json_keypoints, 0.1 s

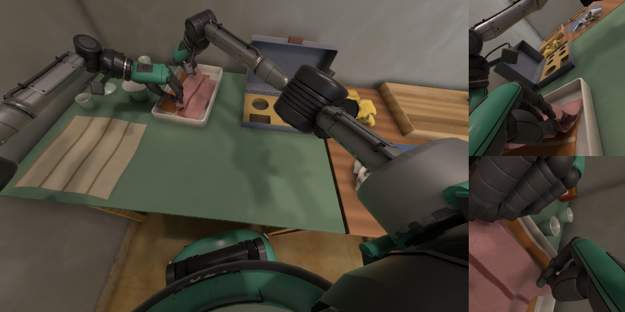R 771 -34 52, 37 -29 -88, 53 85 -6, 0, tips 10 58 115, 20 38 121, 4 66 123, -12 53 122, -28 55 109. L 623 36 51, 0 -39 -92, 11 92 -39, 0, tips 15 -45 123, 22 -58 126, 1 -51 126, -13 -48 122, -28 -49 109. Base. Head -15 47. Camera 175 -21 420, 47 -18 -87, -25 -97 6
{"right": {"points": [727.0, 0.7, 157.5, 765.8, -42.8, 52.1, 776.4, -25.9, 50.9], "thumb": [10.3, 57.6, 115.1], "index": [19.8, 38.5, 120.8], "middle": [4.3, 66.2, 122.9], "ring": [-12.0, 52.8, 121.7], "little": [-27.6, 54.6, 109.4]}, "left": {"points": [623.0, 82.4, 162.0, 624.0, 44.9, 47.5, 621.8, 26.6, 55.3], "thumb": [15.2, -45.1, 123.5], "index": [22.4, -57.5, 125.9], "middle": [1.3, -50.6, 126.0], "ring": [-12.7, -48.2, 122.3], "little": [-28.0, -49.2, 108.7]}, "base": [0.0, 0.0, 0.000], "head": [-0.262, 0.820]}

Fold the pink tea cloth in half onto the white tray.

{"right": {"points": [729.5, 8.1, 153.8, 769.6, -34.2, 48.4, 780.1, -17.2, 47.5], "thumb": [18.3, 71.1, 107.1], "index": [17.9, 26.8, 113.4], "middle": [4.4, 63.6, 122.0], "ring": [-12.0, 52.7, 121.6], "little": [-27.5, 54.6, 109.4]}, "left": {"points": [625.6, 91.0, 158.5, 626.6, 53.7, 44.0, 624.4, 35.3, 51.7], "thumb": [21.0, -79.5, 102.3], "index": [19.7, -34.9, 115.6], "middle": [5.1, -38.2, 119.1], "ring": [-12.0, -47.0, 121.4], "little": [-27.9, -49.7, 109.2]}, "base": [-0.1, -0.1, 0.000]}
